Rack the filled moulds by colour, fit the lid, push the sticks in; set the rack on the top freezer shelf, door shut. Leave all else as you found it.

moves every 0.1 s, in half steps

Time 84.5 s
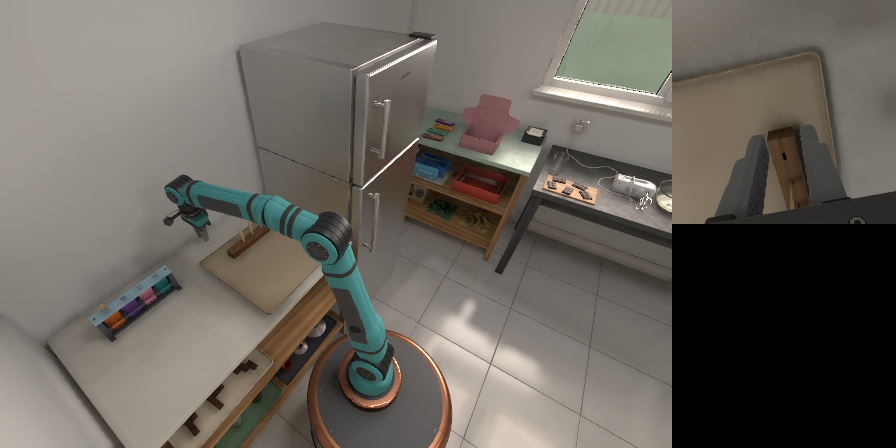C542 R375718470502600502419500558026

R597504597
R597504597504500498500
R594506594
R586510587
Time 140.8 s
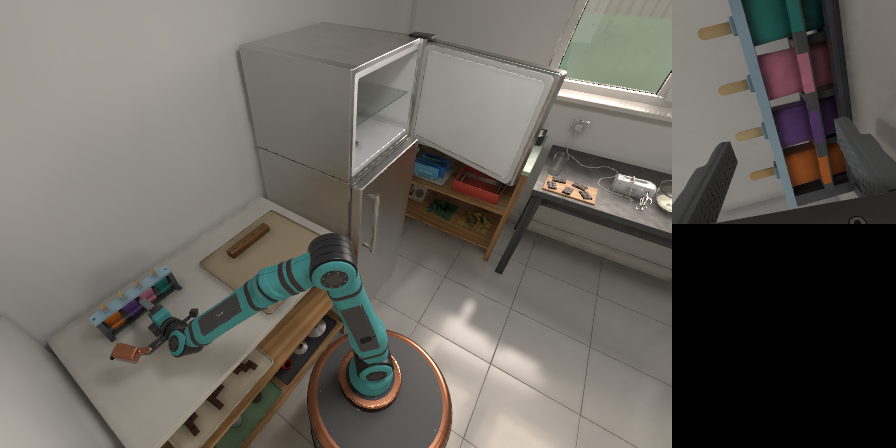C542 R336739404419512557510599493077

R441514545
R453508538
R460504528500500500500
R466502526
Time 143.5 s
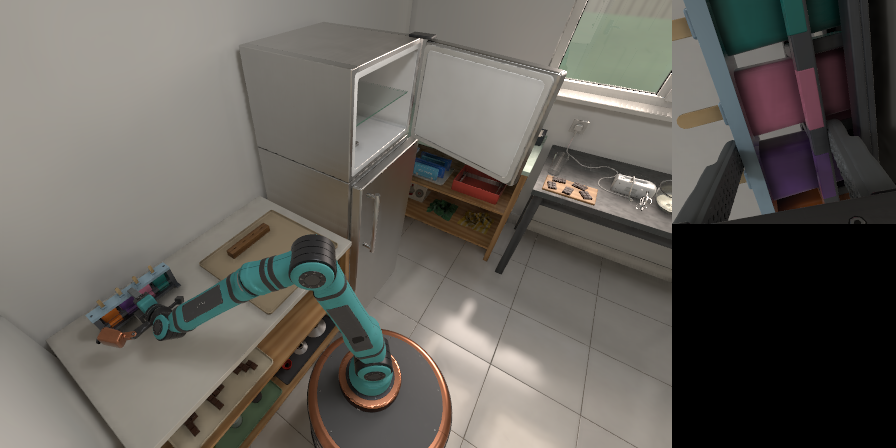C542 R321737415419514557511599492064

R538402512
R567400523502496504500
R592408531501494502500
R607416536501494502500
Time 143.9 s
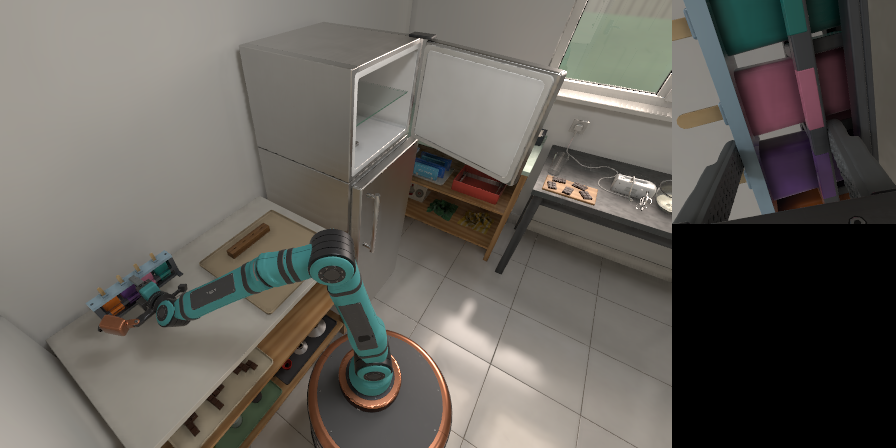C542 R330722418418513555511599493064

R615420537501494502500
R615420539
R615420537
R615420539503498501500
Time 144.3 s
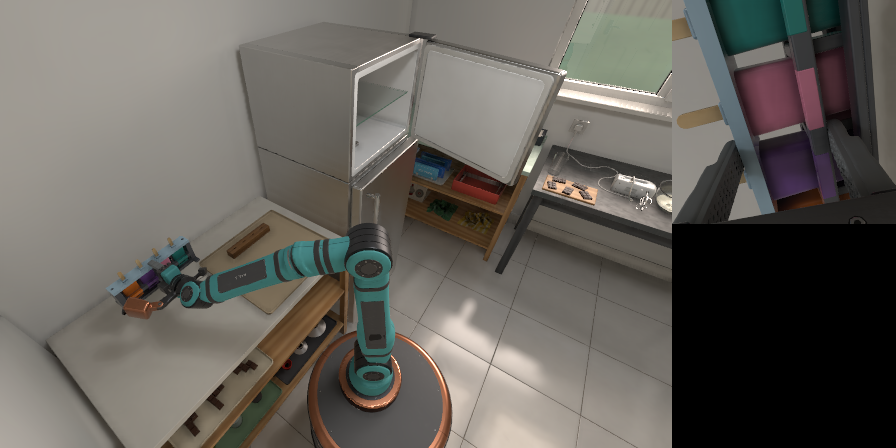C542 R348710425416513553511599493064

R615418537
R615418537
R615416537
R615416537501502502500
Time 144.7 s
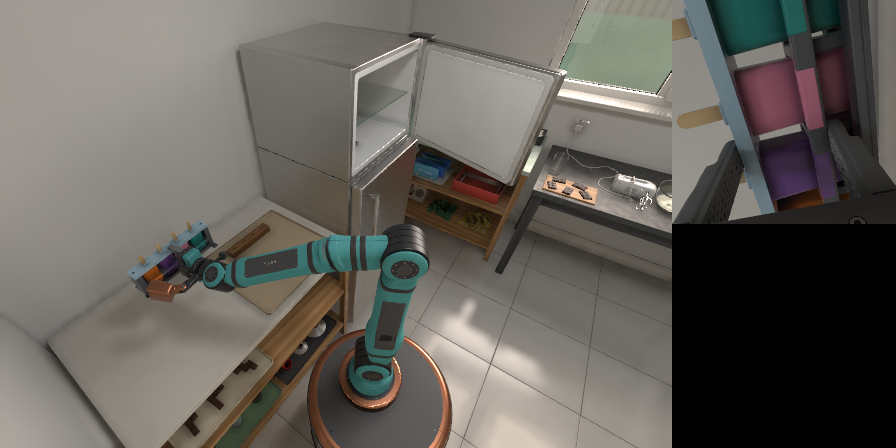C542 R367698431415513552512599494064

R615416537502504504500
R615416537
R614416535502506504500
R614414535501506502500
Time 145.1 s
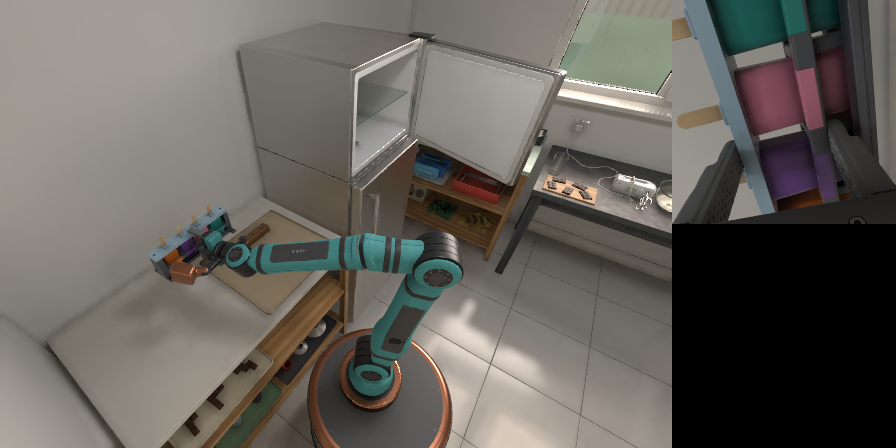C542 R385685437416513553511599494064

R616414534501508502500
R614412535501508502500
R614412535501510502500
R614412535501510502500
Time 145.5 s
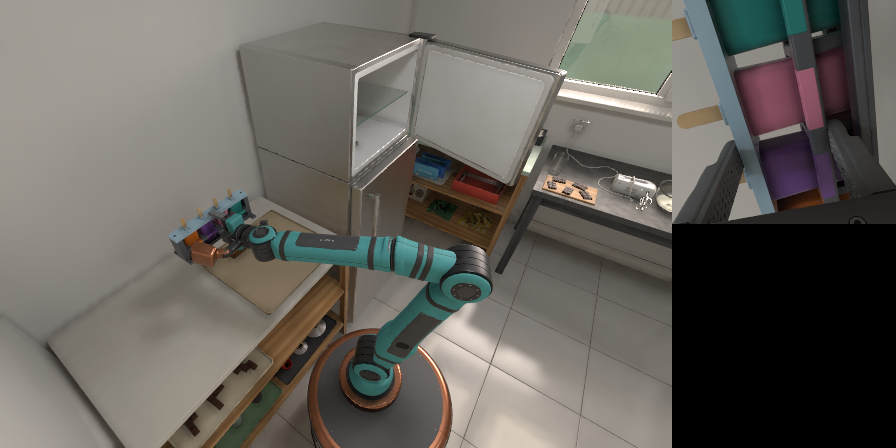C542 R404671443419513557511599493064

R614414535501512502500
R616414536502512504500
R615414537502512504500
R615414537503514503500
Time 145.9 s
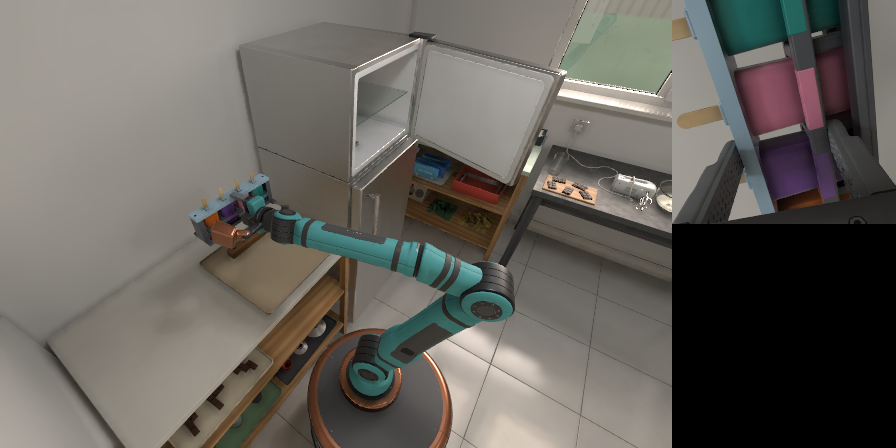C542 R423658450422513562510599492064

R615416537503514501500
R615414537503516501500
R615416539501516502500
R616416541501516502500
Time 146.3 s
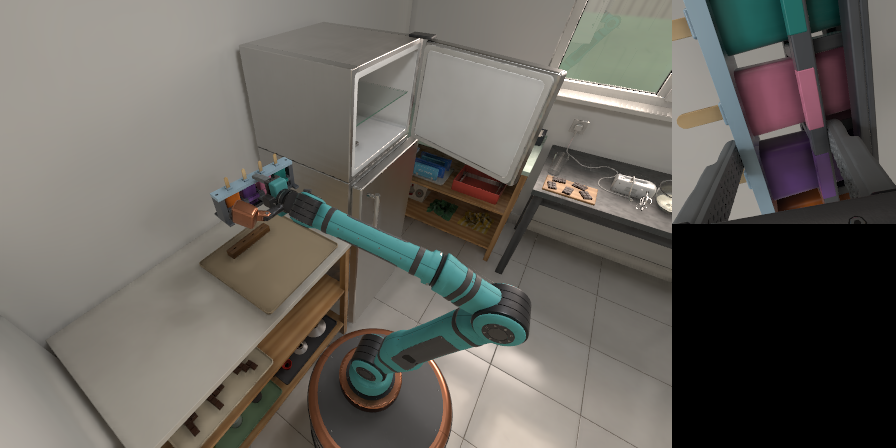C542 R441645456428513568510599491064

R617418543501516502500
R617418543503518501500
R616422545503518501500
R611426545503518501500
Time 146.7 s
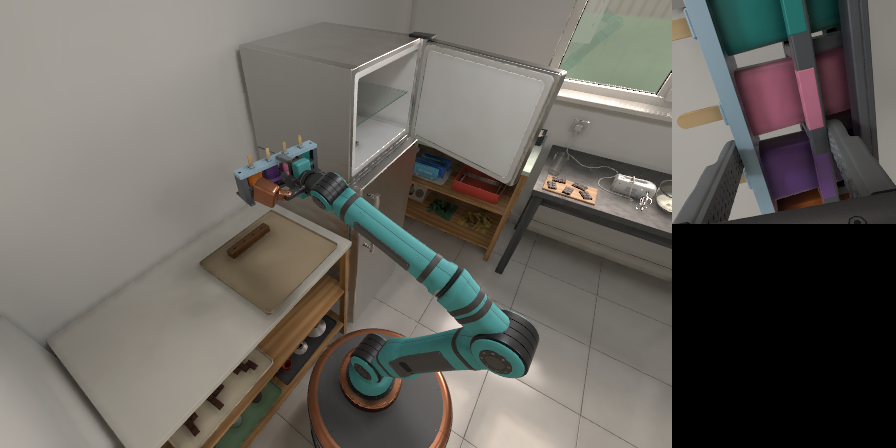C542 R460632463434513574509599490064

R606432543503516501500
R600440543503516501500
R595444543503514501500
R592448545503514501500
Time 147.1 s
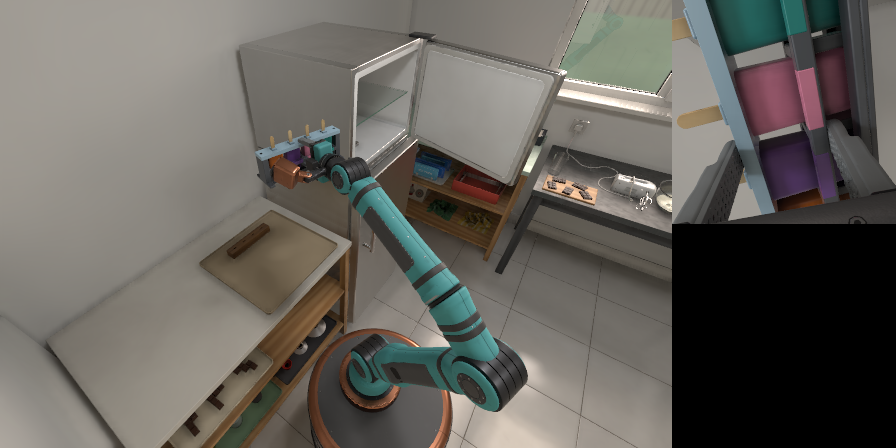C542 R477622469440513579508599490064

R589450544503514501500
R587454545503514501500
R585458545501512502500
R584462546501510502500
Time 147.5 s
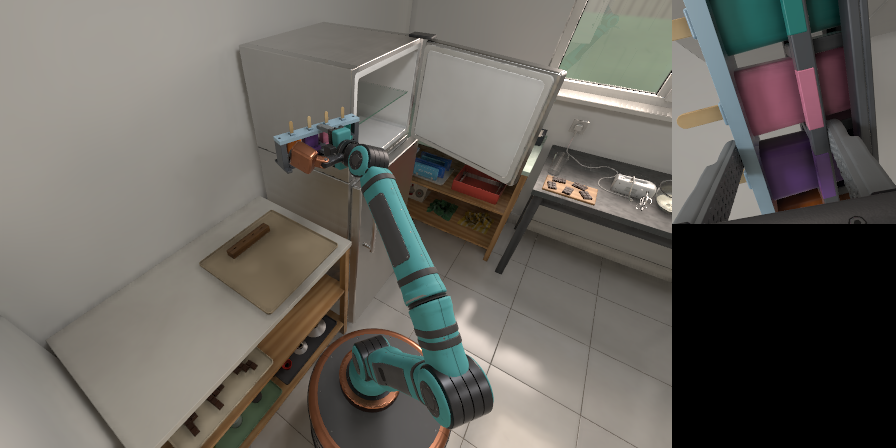C542 R491615476445513582507599490064

R584464546501510502500
R584466548503510501500
R586468552
R588470555503508501500
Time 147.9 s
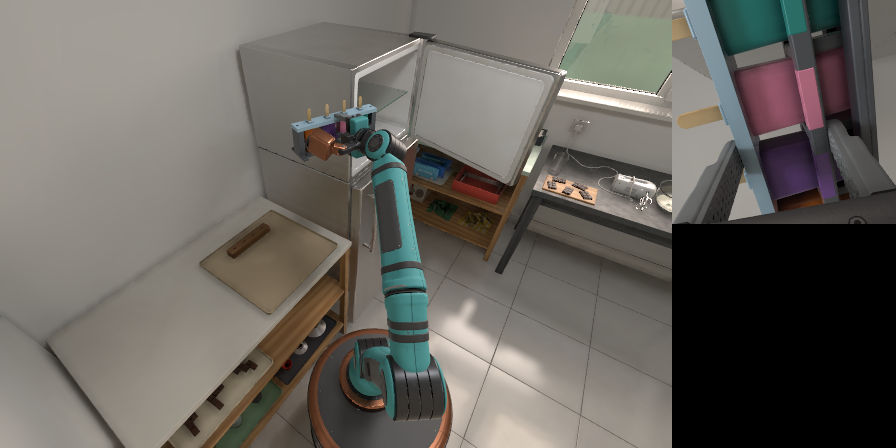C542 R504609483448512585507599490064

R594470559
R601472565
R608474571
R613480577500500500500
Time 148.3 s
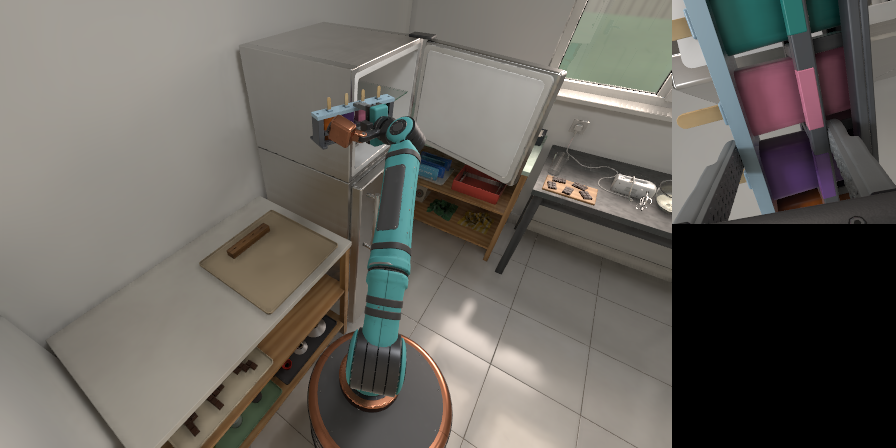C542 R520605492449512585507599490064

R615484583501498502500
R617488586501494502500
R616494591501492502500
R615500592501488502500
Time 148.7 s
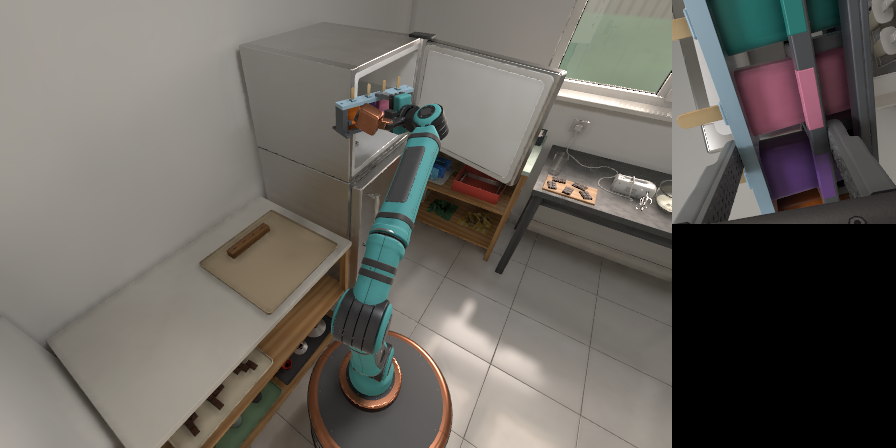C542 R537603505446512584507599490064

R612506591501486502500
R608512592501482502500
R606516591501480502500
R602520593501478502500
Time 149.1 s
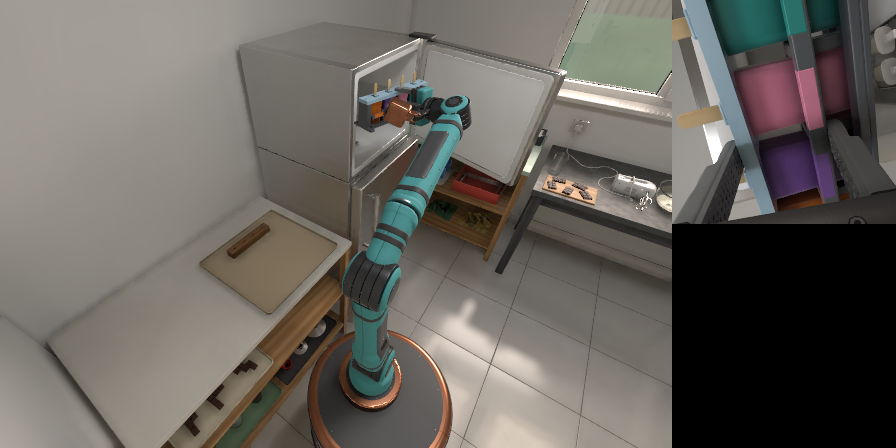C542 R555604520438512578508599491064

R599524592501474502500
R595526592501472502500
R588528590501470502500
R568528590501472502500
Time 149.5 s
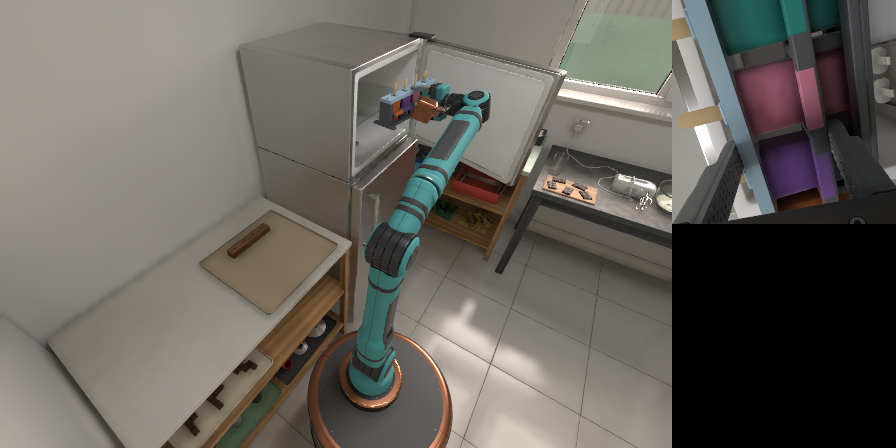C542 R571609536427513567510599492064

R542522586501476502500
R510514568
R488504542
R481496517503498501500
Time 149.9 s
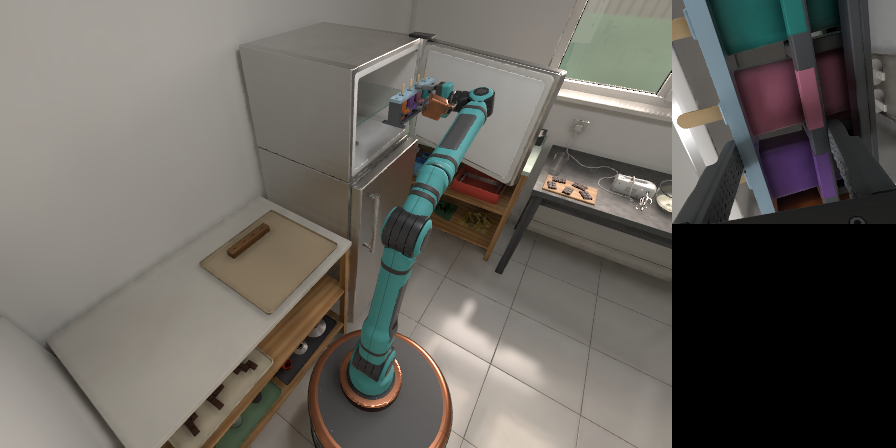C542 R575613549420513558510599492064

hold
hold
R502496499
hold
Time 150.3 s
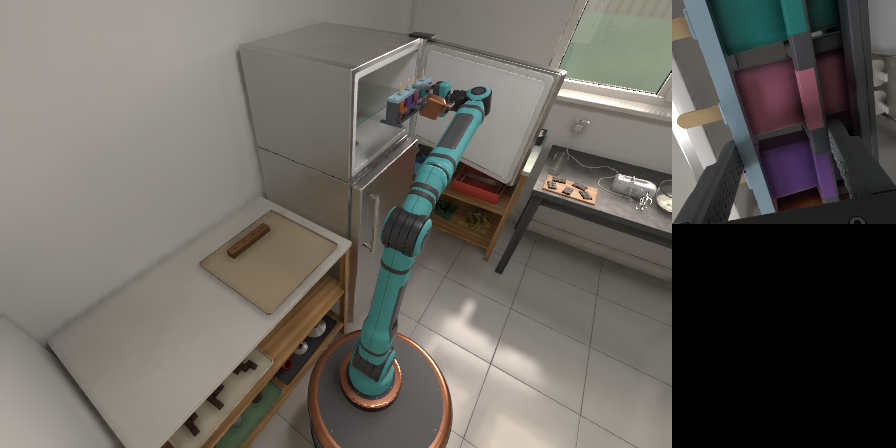C542 R574613550420513558511599493064

hold
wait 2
R483496505502500504500
R462496519
R432498539502500505500
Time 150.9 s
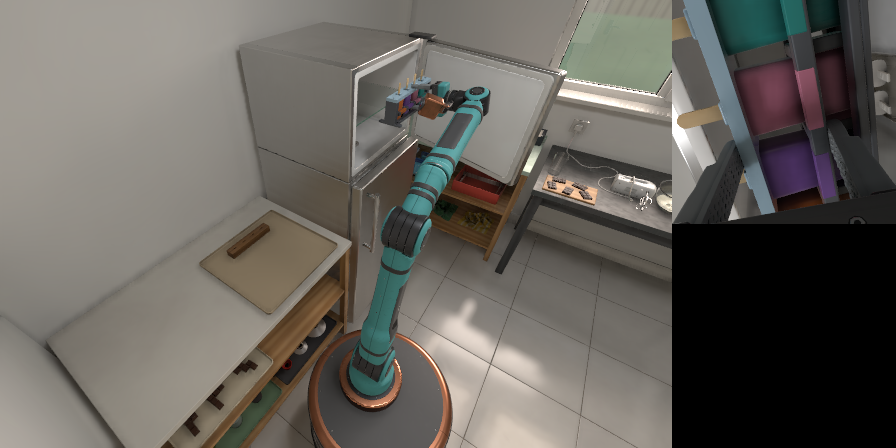C542 R572613551420512558510599493064

R410496555
R397496565
R393496571
R393496571
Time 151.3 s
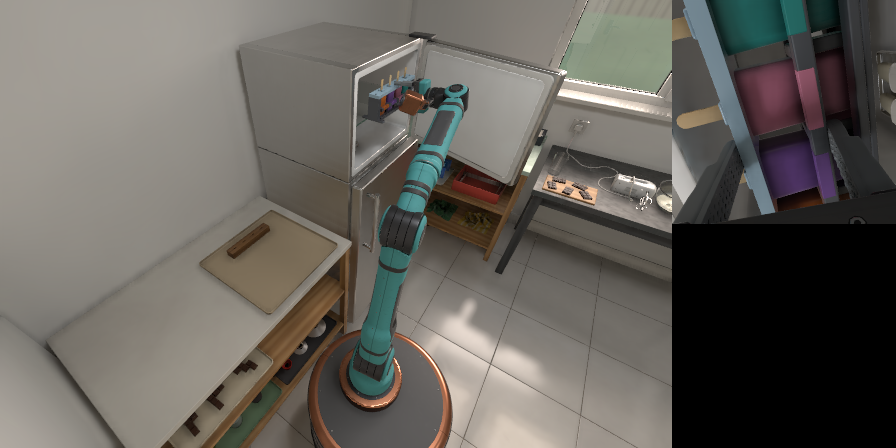C542 R557613562420511559509599493064

R395494570
R395494570
R401496568
R418504556
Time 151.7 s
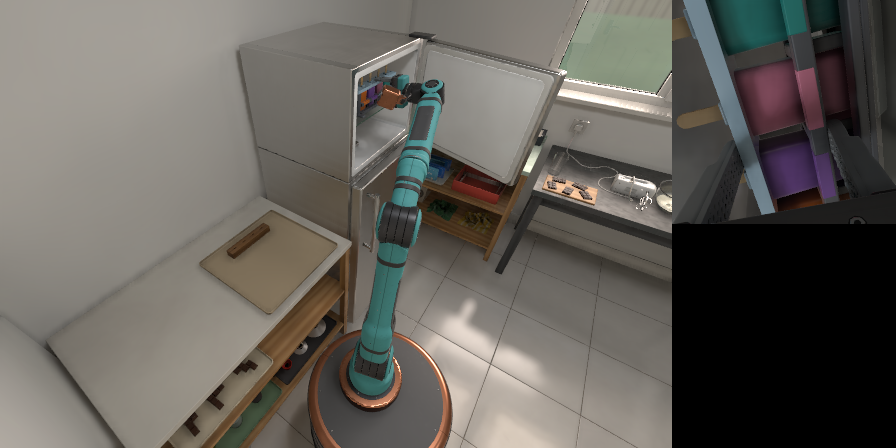C542 R539613574420511559509599493064

R440510537
R467516519
R486516508
R496510500
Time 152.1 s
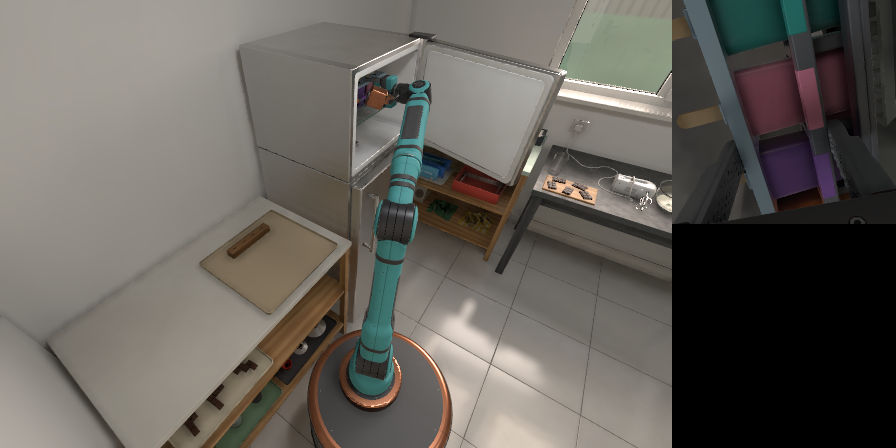C542 R532616580420511558509599493064

hold
hold
R500496496
hold
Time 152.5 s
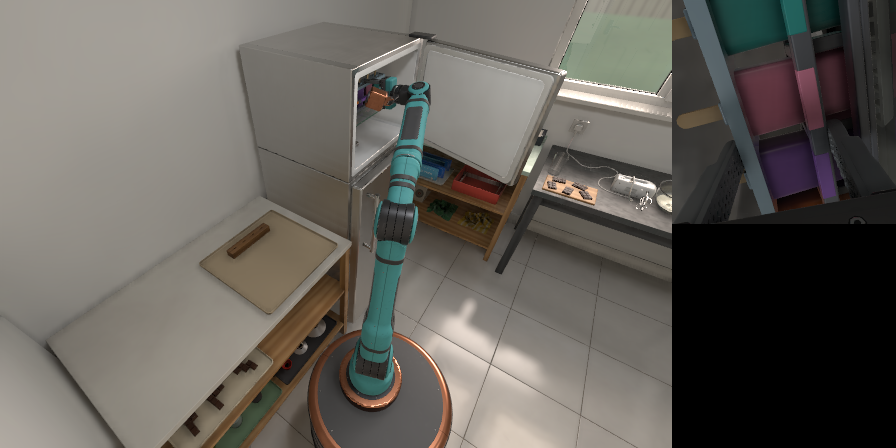C542 R531617580420511558509599493064

hold
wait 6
R498494496502500504514
hold
hold
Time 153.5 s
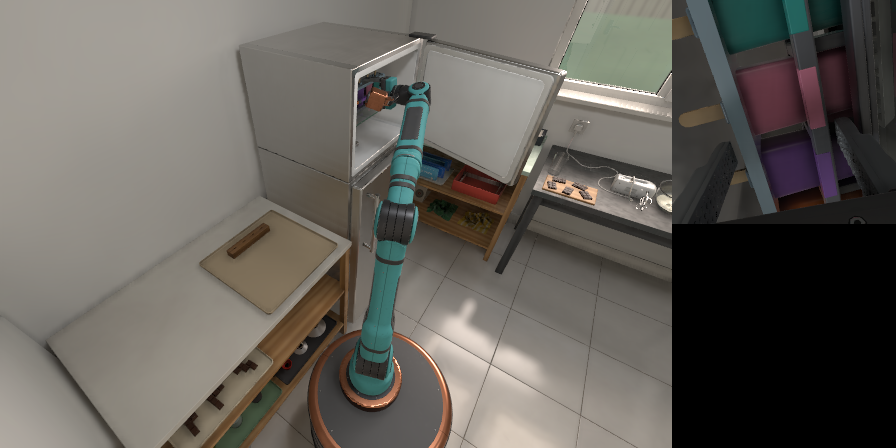C542 R532617579419510558508599494078

hold
R501498497
R507494490
R517490479
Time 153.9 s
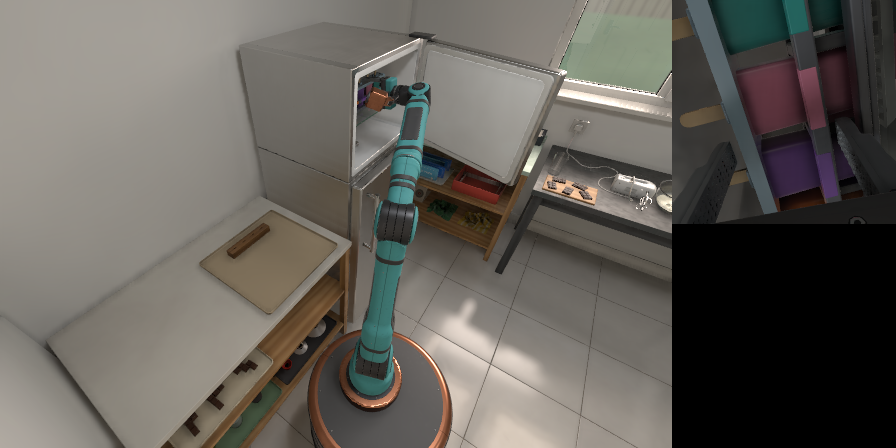C542 R532617579419510558507600494078

R539488463
R561488449500500500473
R585492434498502501500
R600496425495502504500
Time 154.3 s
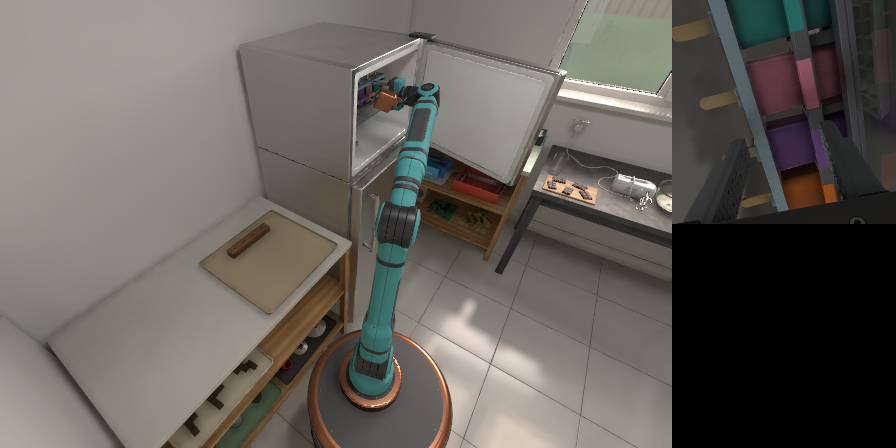C542 R540616573419509558507600494050

R609502419487504510500
R613508420481504517500
R613510420477506521500
R612510418476506524500
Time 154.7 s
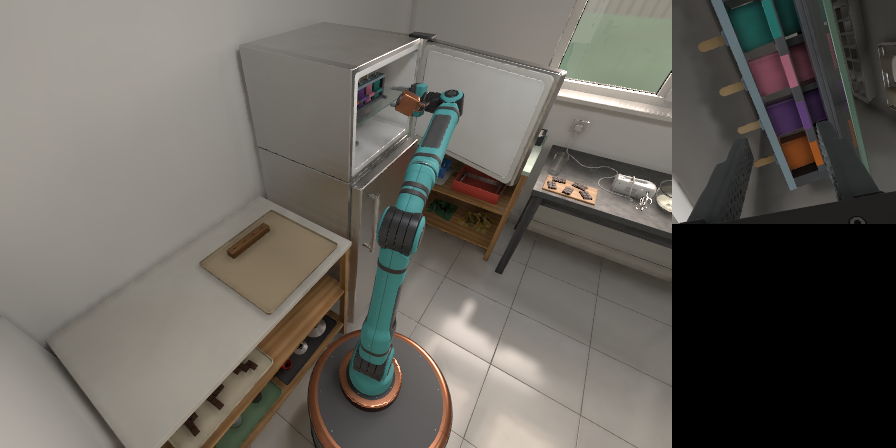C542 R559617560420508560499599485051

R611510414476508524500
R607510411476508524500
R606508408477508523500
R606508408477508523500
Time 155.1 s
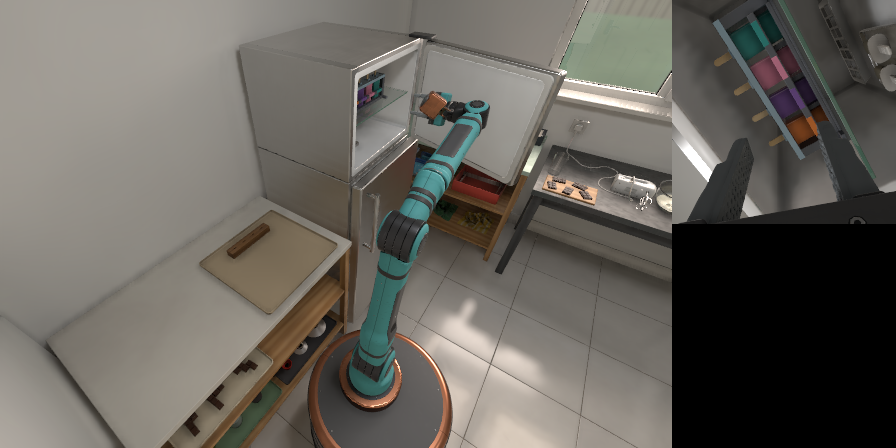C542 R577619546422506562485595472051

R606508408479510522500
R606508408479510522500
R603508407479510522500
R606510408480510524500
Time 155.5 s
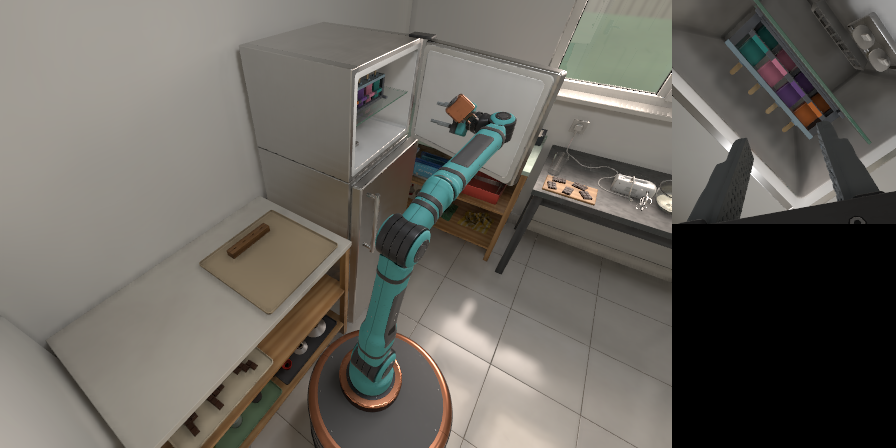C542 R595621531425503566471588462051

R606510408480510524500
R606512408480510524500
R607512410480508524500
R609512411480508524500
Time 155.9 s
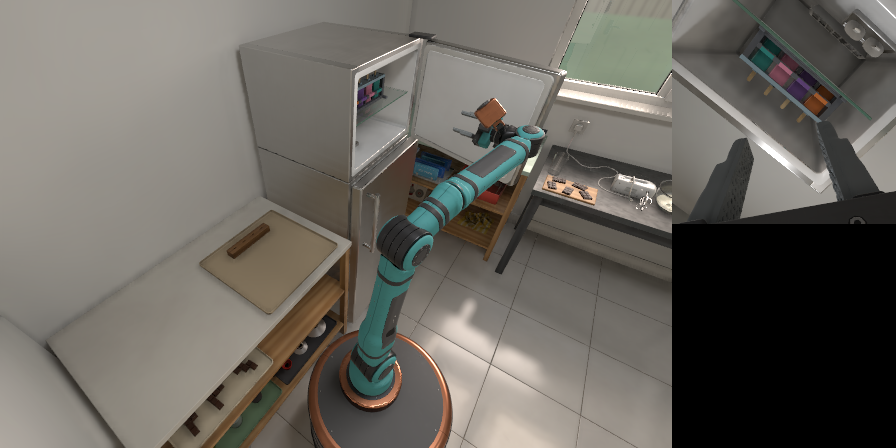C542 R612623517428501569457578455051

R611512414480508524500
R614512417480510524500
R617512423480510524500
R621512427478510525500
